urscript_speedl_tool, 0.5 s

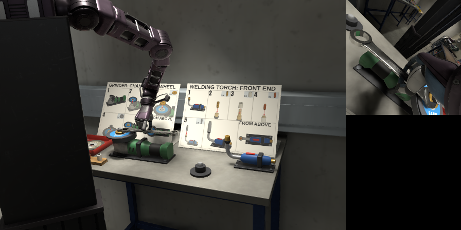R -137 446 1243, 0 100 0, -34 0 -94, 10, tips 15 23 90, 15 54 91, 6 37 53, -9 36 47, -18 35 43. Base. Camera 550, -2 29 96, 100 7 0

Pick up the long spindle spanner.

speedl(in_tool([-0.041, 0.010, 0.002, 0.00, 0.00, 0.02]), a=5)
rq_move(255)
set_thumb([0.000, 0.000, 0.000])
set_index([0.000, 0.000, 0.000])
set_middle([0.000, 0.000, 0.000])
set_ring([0.000, 0.000, 0.000])
set_little([0.000, 0.000, 0.000])
set_base([0.000, 0.000, 0.000])
